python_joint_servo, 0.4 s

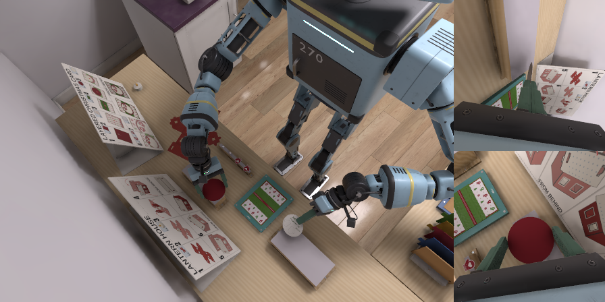R joints 64 13 -62 59 -112 64 -37, 574 -38 862, 15 44 -89, 95 -32 0, 85. L joints 15 56 -38 121 8 -39 -41, 445 260 902, 79 -26 -55, 53 -17 83, 0. Torso joints 514. Camera 705 331 1974, -22 -36 -91, -73 68 -10
right.servo_j([1.112, 0.223, -1.081, 1.023, -1.957, 1.118, -0.644])
right.gripper.move(0.085)
left.servo_j([0.262, 0.986, -0.667, 2.111, 0.135, -0.686, -0.720])
left.gripper.move(0.000)
torso.move(0.514)

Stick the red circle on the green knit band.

right.servo_j([1.122, 0.235, -1.082, 1.063, -1.960, 1.138, -0.612])
right.gripper.move(0.083)
